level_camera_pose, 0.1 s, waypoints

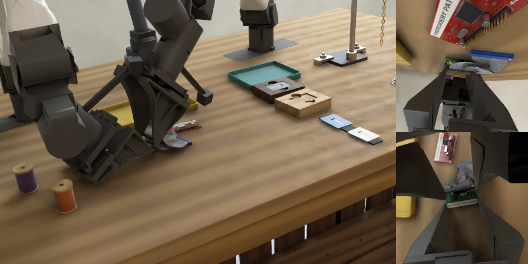R -132 391 766, 44 82 37, 65 0 -76, 54. L -111 381 783, -53 69 -49, 65 -4 -76, 47. Camera 1265, -3 44 90, 100 8 0
R467598442544582537565500424054 L472595446447569451565496424047

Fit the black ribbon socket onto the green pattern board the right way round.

R467598442544582537565500424050 L473596447447570452565496424044
